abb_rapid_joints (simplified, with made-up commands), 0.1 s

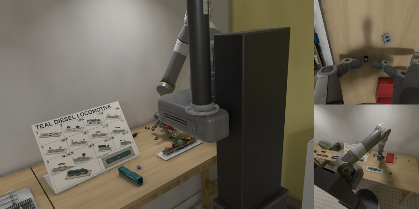R joints 39 63 27 104 -67 33 17, 546 -140 21, 0 -1 -100, 100 8 0, 22, tips 0 -24 158, 30 125 157, 0 21 160, -30 124 157. Torso joints 963. Base. Camera -531 580 596, 82 -50 -29, -54 -84 -9
MoveAbsJ [38.6,62.7,26.9,104.5,-67.4,32.9,17.0], v10, fine, tool0;
g_MoveTo 22.2;
Set_thumb [0.0,-24.1,157.7];
Set_index [30.3,124.5,157.2];
Set_middle [0.0,21.4,160.2];
Set_ring [-30.3,124.3,157.1];
Set_torso [962.9];
Set_base [0.0,0.0,0.0];

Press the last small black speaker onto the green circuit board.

MoveAbsJ [38.4,62.8,26.7,104.4,-67.5,32.5,17.3], v10, fine, tool0;
g_MoveTo 14.4;
Set_thumb [0.0,-19.6,157.7];
Set_index [30.3,123.8,157.7];
Set_middle [0.0,16.9,160.2];
Set_ring [-30.3,124.4,157.0];
